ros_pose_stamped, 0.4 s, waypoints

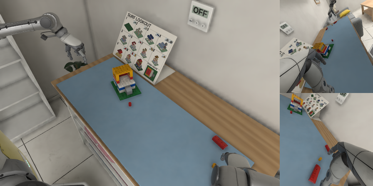R 556 -510 914, 0 0 -100, 90 44 0, 74, tips 9 -10 133, 17 113 134, 7 47 80, -11 43 72. L 593 375 946, 0 0 -100, -41 91 0, 52, tips 11 -4 134, 16 -97 135, 7 -47 80, -11 -43 71. Base. Camera 182 -453 1585, 51 46 -73, 66 -75 0
right_pose: {position: {x: 0.5563, y: -0.5101, z: 0.9144}, orientation: {x: 0.531, y: 0.847, z: 0.001, w: 0.001}}
right_gripper: {position: 0.0740}
right_thumb: {thumb_x: 0.0087, thumb_y: -0.0104, thumb_z: 0.1329}
right_index: {index_x: 0.0165, index_y: 0.1126, index_z: 0.1339}
right_middle: {middle_x: 0.0069, middle_y: 0.0471, middle_z: 0.0799}
right_ring: {ring_x: -0.0107, ring_y: 0.0434, ring_z: 0.0717}
left_pose: {position: {x: 0.5928, y: 0.3752, z: 0.9456}, orientation: {x: 0.211, y: -0.978, z: -0.001, w: 0.001}}
left_gripper: {position: 0.0515}
left_thumb: {thumb_x: 0.0110, thumb_y: -0.0044, thumb_z: 0.1339}
left_index: {index_x: 0.0163, index_y: -0.0972, index_z: 0.1354}
left_middle: {middle_x: 0.0069, middle_y: -0.0470, middle_z: 0.0801}
left_ring: {ring_x: -0.0107, ring_y: -0.0433, ring_z: 0.0709}
base: {forward: 0.0000, left: 0.0000, turn_left: 0.000}

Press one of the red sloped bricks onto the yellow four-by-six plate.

right_pose: {position: {x: 0.5565, y: -0.5095, z: 0.9012}, orientation: {x: 0.531, y: 0.847, z: 0.001, w: 0.001}}
right_gripper: {position: 0.0618}
right_thumb: {thumb_x: 0.0098, thumb_y: -0.0020, thumb_z: 0.1340}
right_index: {index_x: 0.0165, index_y: 0.1015, index_z: 0.1360}
right_middle: {middle_x: 0.0069, middle_y: 0.0471, middle_z: 0.0798}
right_ring: {ring_x: -0.0107, ring_y: 0.0435, ring_z: 0.0711}
left_pose: {position: {x: 0.5926, y: 0.3753, z: 0.9458}, orientation: {x: 0.203, y: -0.979, z: -0.001, w: 0.001}}
left_gripper: {position: 0.0513}
left_thumb: {thumb_x: 0.0110, thumb_y: -0.0036, thumb_z: 0.1338}
left_index: {index_x: 0.0164, index_y: -0.0970, index_z: 0.1353}
left_middle: {middle_x: 0.0072, middle_y: -0.0475, middle_z: 0.0786}
left_ring: {ring_x: -0.0107, ring_y: -0.0435, ring_z: 0.0706}
base: {forward: 0.0000, left: -0.0004, turn_left: 0.000}
